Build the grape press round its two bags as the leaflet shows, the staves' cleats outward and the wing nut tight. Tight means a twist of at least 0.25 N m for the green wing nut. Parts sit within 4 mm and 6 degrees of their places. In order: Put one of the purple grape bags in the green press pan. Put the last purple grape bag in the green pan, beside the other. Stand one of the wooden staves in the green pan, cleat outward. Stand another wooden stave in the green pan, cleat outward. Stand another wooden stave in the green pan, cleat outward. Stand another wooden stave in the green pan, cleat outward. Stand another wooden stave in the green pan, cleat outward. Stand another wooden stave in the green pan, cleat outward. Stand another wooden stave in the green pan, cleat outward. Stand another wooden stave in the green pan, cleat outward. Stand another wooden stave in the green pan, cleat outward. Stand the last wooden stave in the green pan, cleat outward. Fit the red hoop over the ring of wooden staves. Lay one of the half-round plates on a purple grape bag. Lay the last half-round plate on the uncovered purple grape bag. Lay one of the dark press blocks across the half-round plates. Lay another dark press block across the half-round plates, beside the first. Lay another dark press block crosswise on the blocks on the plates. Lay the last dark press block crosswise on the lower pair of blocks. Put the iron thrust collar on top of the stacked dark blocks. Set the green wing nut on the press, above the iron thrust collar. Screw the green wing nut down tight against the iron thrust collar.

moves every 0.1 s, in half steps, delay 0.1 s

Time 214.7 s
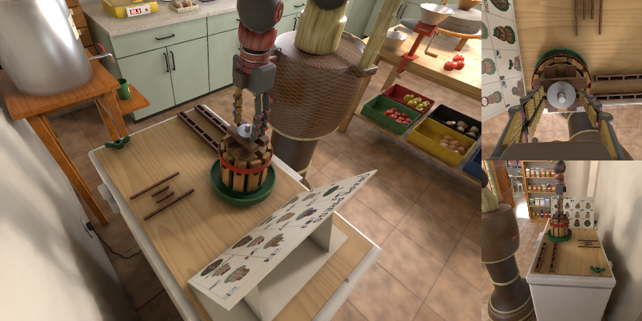C548 R511604380499600500435500576068e550460444

R399482532
R375502537501502499500
R366522541
R366530541500502500500
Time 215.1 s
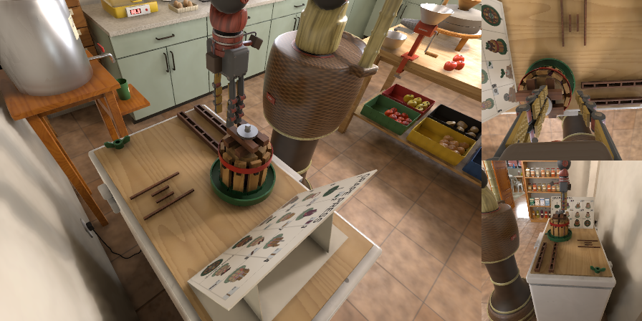C548 R493600385500600500435500576052e542461447

R370538543500504503500
R373544543
R376550543500504503500
R377556541500504503500
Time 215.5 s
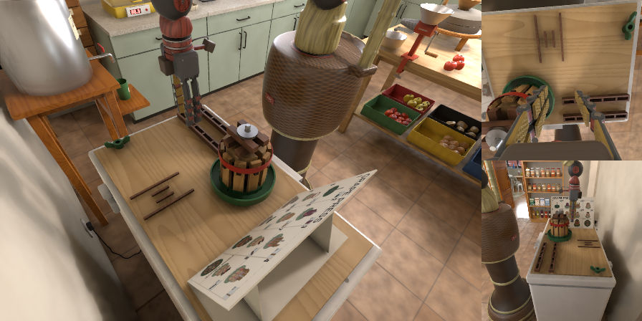C548 R463609394501600500437501578052e521472445

R377562541500506503500
R378566540499506504500
R380566538499508504500
R382568538500508503500
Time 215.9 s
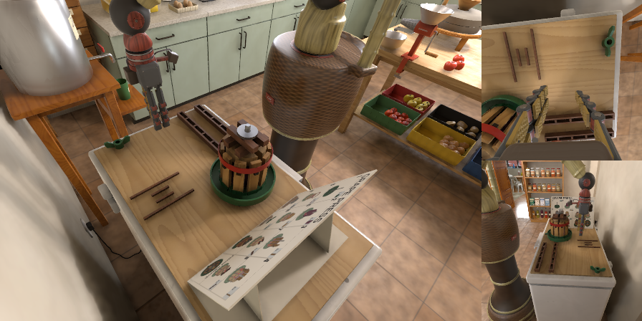C548 R441620401501600500440501580052e508483445

R384570539500506503500
R382572538499506504500
R385572538499506504500
R394572535500506503500
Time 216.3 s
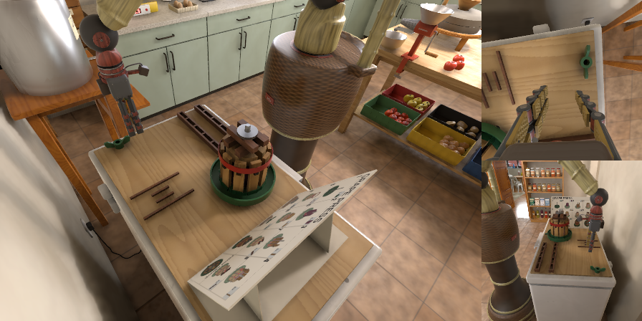C548 R416634409501600500444501583052e491502447

R419560525
R448546517499502504500
R478520506
R494504503
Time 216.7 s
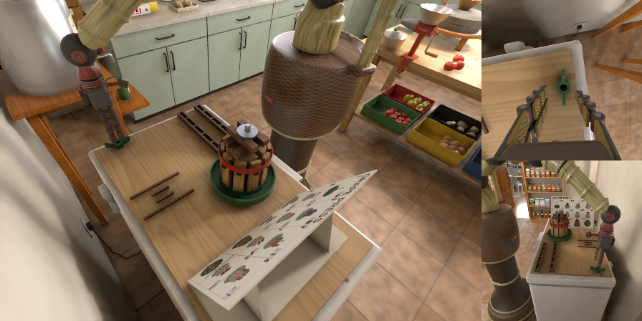C548 R399647414501600500446501584052e481521449

hold
R503498500500500500500
hold
hold
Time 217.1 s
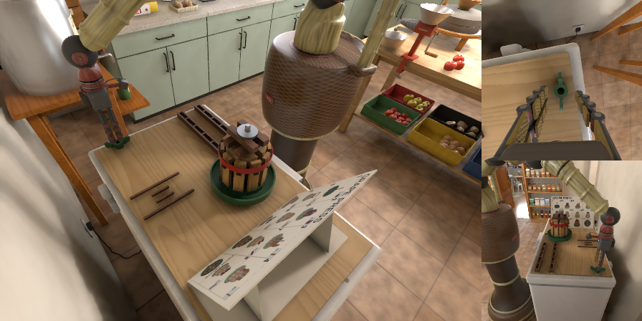C548 R398648414500600499446500584052e480522450

hold
hold
R504494501
R506494500
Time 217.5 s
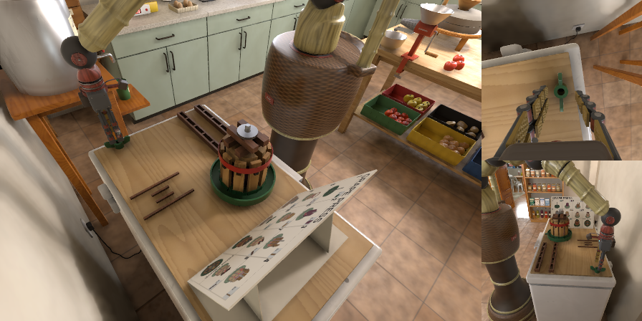C548 R398648414500600500446501584052e480522450

hold
R503496500
R501496501
hold
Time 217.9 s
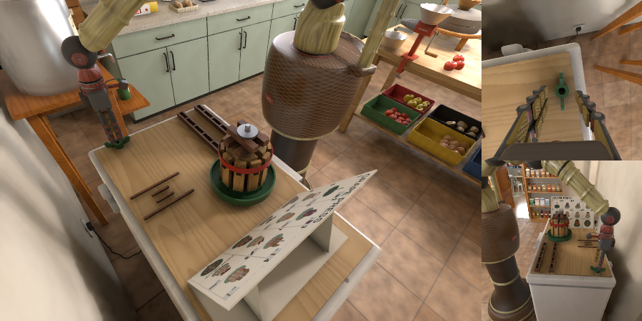C548 R398648414500600500446500584052e480522449

hold
R503508503
R503522503501502501500
R506536503
R501540501
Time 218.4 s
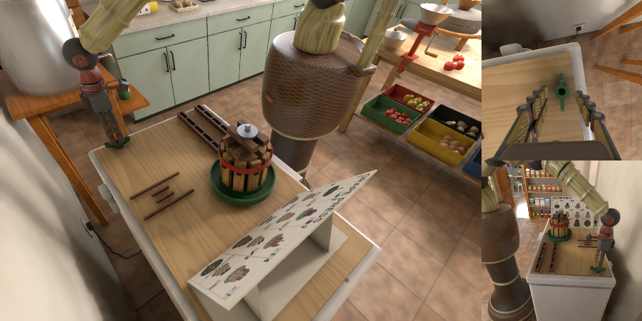C548 R398650414500600500447500585052e480523449

R503538503
R503530503
R503514503
hold
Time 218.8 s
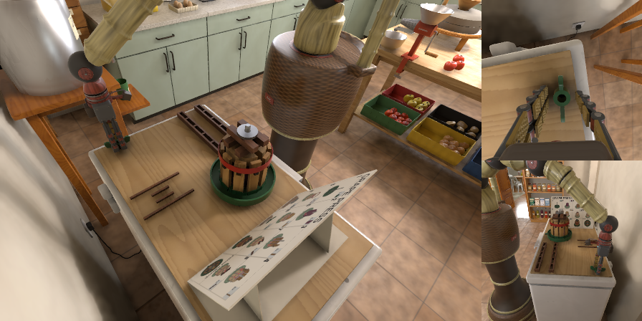C548 R398659414500600500447500585052e479529448

hold
R501496501500500500464
hold
hold
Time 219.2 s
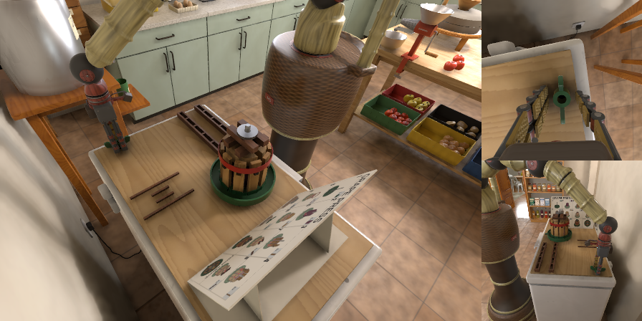C548 R398659414500600500447500585052e479530448

hold
hold
hold
hold
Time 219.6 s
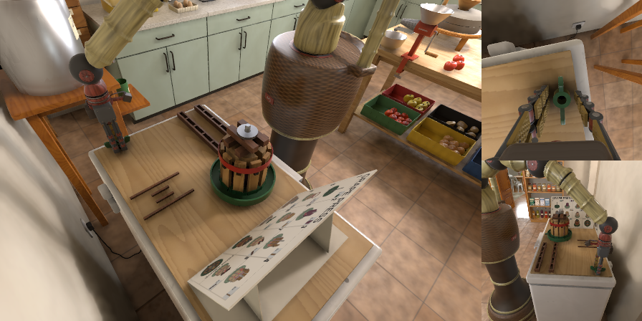C548 R398659414500600500447500585045e479530448

R503496503
hold
hold
hold
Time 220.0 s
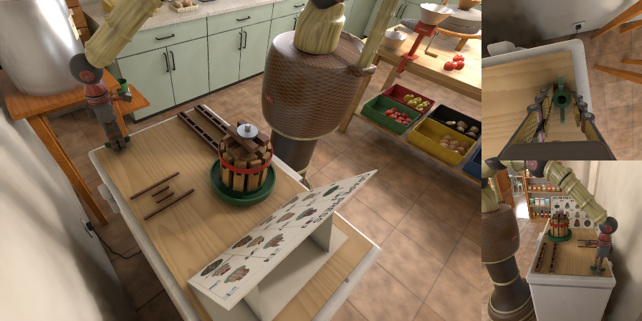C548 R398659414500600500447500585030e479530448

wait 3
R503498503
hold
hold
R507484501500498500500
R515470498500496500500
R543446489499486501500
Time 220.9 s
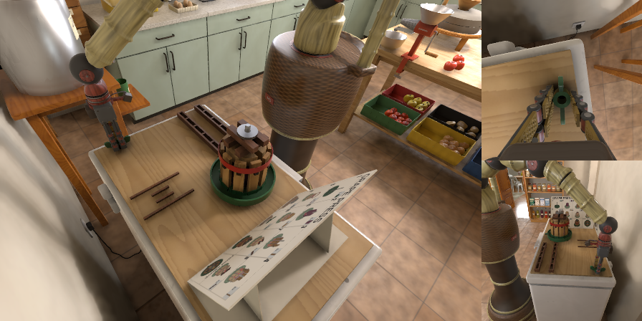C548 R399659414500600501447500585030e479529448

R577430479500478500500
R604420471500470500500
R615418465500466497500
R619420463500464497500
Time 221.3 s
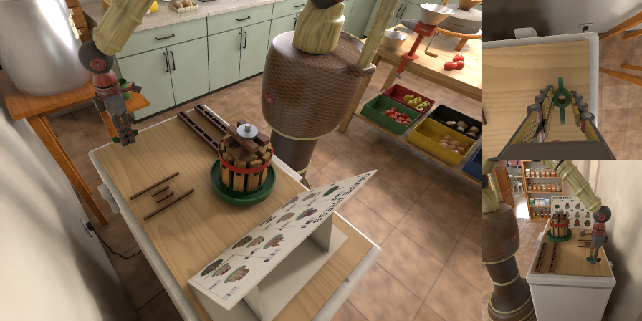C548 R411647410498600500436499577030e487511447

R618420465500466497500
R618420465500466497500
R619420466501464496500
R619420466501464496500
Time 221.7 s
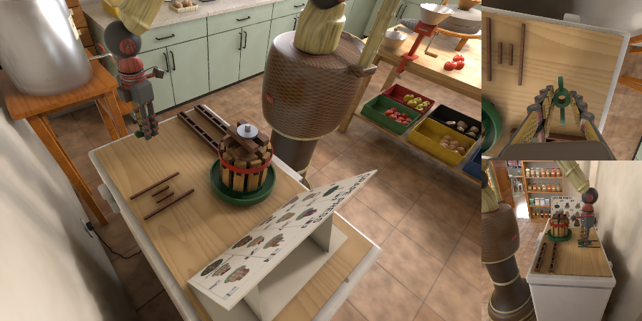C548 R435632403498600499419499559030e502491444

R619422466500464497500
R619422466500464497500
R620422465500464497500
R622424466500464497500
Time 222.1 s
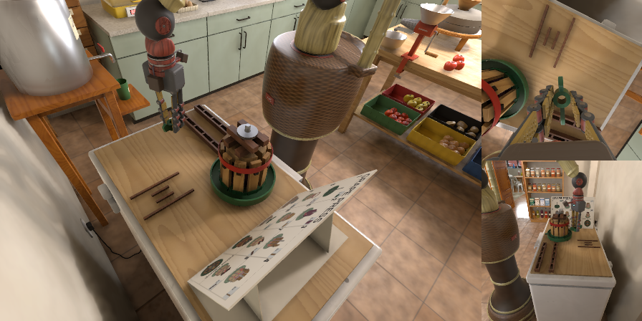C548 R459617395499600499407499537030e520475444

R623428465501462499500
R625432466501460499500
R626438464500460497500
R629452464501458496500
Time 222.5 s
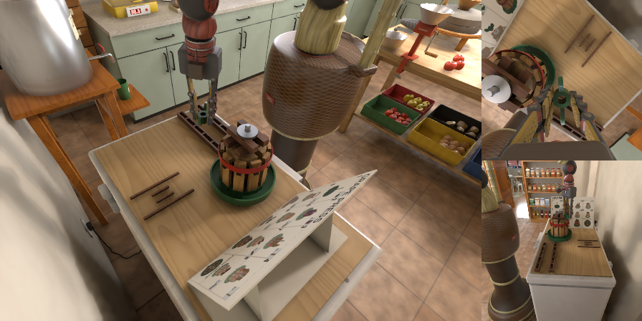C548 R487602387498600500400498508030e541461447

R625468469501458496500
R600486475500466497500
R567498484500478497500
R531502493500488497500
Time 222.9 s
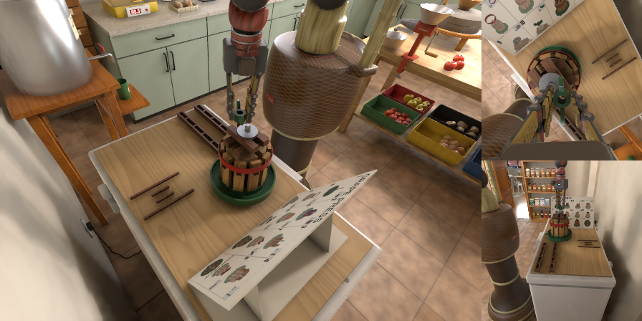C548 R508597381499600500401499485030e550458448

R510498498
hold
hold
hold
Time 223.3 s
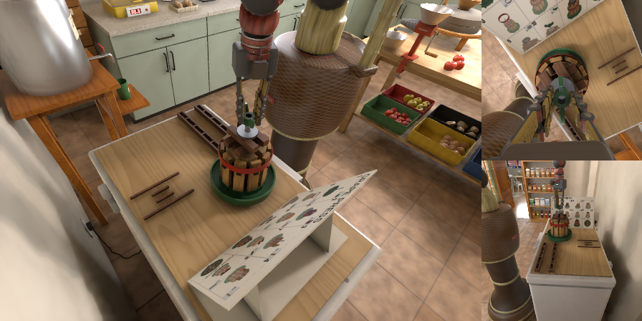C548 R511598380500600500402500479030e551458447

R503502503
R501508501497500500500
R501512501
R500510503
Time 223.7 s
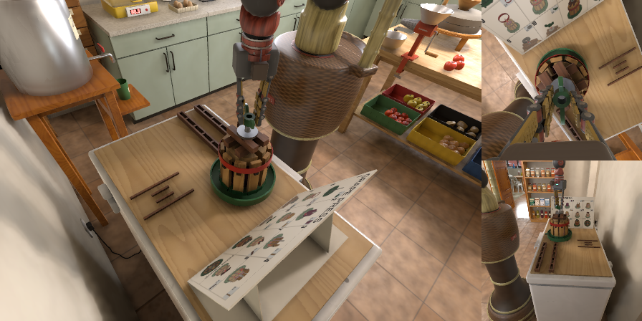C548 R512599380500600500402500479030e551458447

R500510503
R502510504
hold
hold
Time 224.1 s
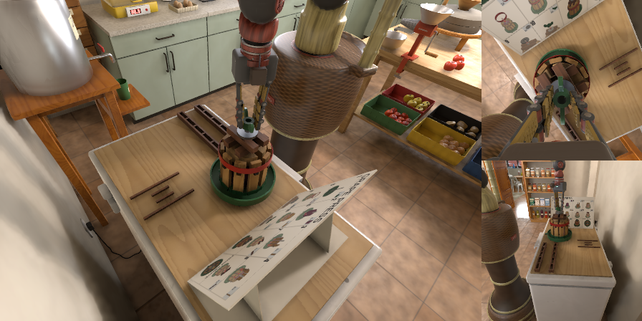C548 R512602380500600499402500479030e550459446

R502500504500528500500
R502500504500556500500
R502502504500586500500
R502502504500604500500
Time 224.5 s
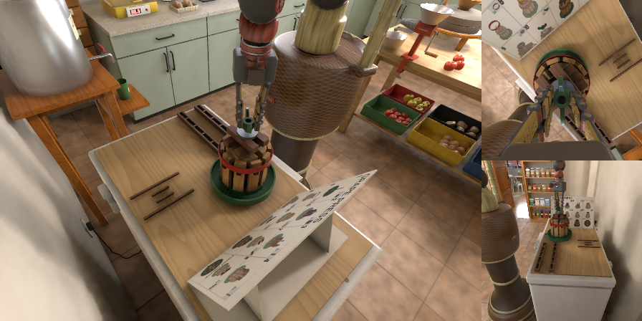C548 R512602380500600499400500504030e550459445

R502502504500614500500
R502500504500616500500
R502500504500616500500
R503500506500618500500
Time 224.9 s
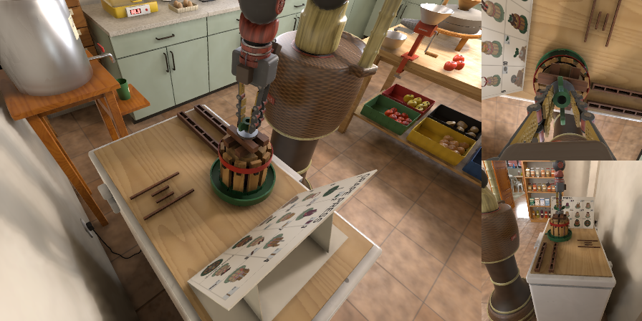C548 R511602380499600499432500573030e550459445

R503500506500618500500
R503500506500616500500
R503500506500616500500
R503500506500616500500
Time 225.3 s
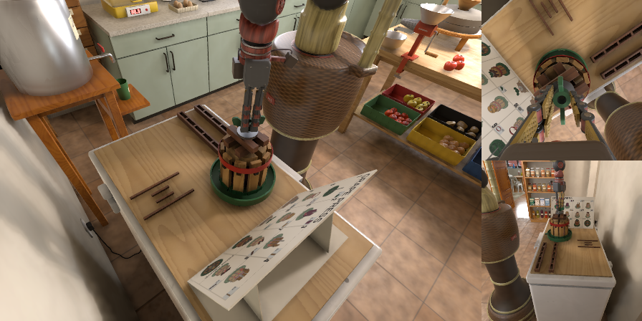C548 R511602380499600500505500600030e550459445

R503500506499616499500
R503500506499616499500
R504498504500618500500
R504498504500614500500
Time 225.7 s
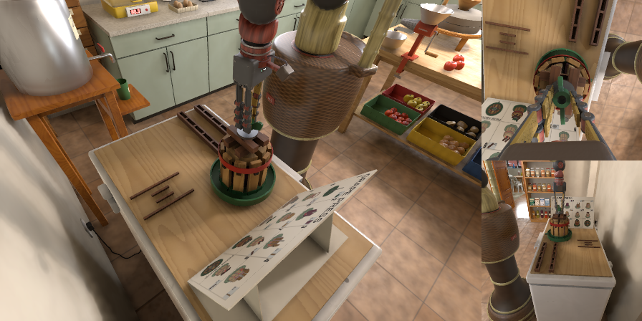C548 R511602380500600499569501573030e550459445

R504498504500598500500
R504498504500578500540
R504498504500546500540
R504498504500518500540
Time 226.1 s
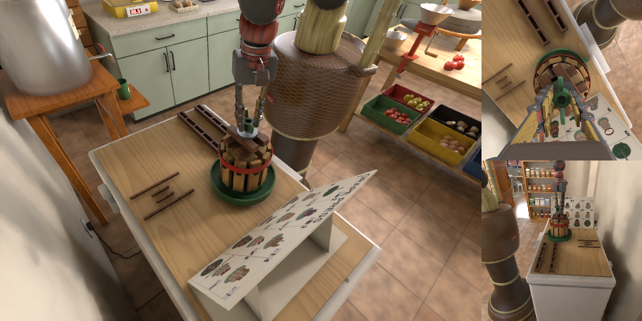C548 R512602380500600500599500513030e550459445

R504498504500502500540
R503498506500500500540
R500498503500500500540
R499496504500500500540
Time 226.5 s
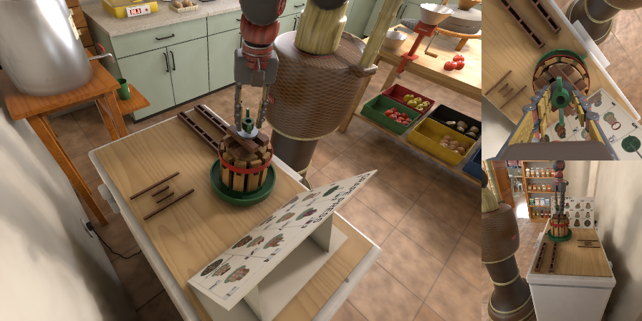C548 R512602380500600500600500505044e550459445

R500496503499500499539
hold
R502498504500500500500
hold
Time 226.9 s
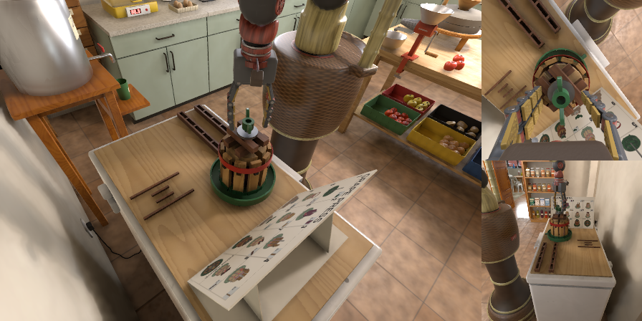C548 R512602380500600499600500504084e550459445

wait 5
R500496503
hold
hold
hold
R489494479500490500500
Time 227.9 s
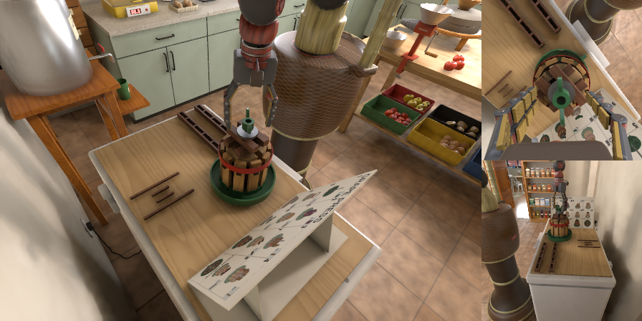C548 R512602380500600500600500505092e550459445

R476492453500480500500
R460494435500470500500
R448498438500464500500
R440498455499462501500
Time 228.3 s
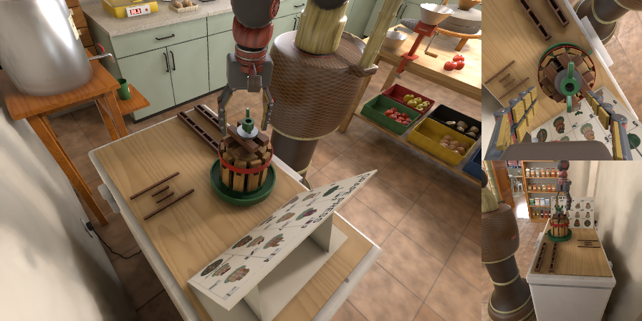C548 R506602371500600500598500520092e545464437

R438496475499462501500
R443494499499460501500
R453496519499460501500
R469496536497462500500
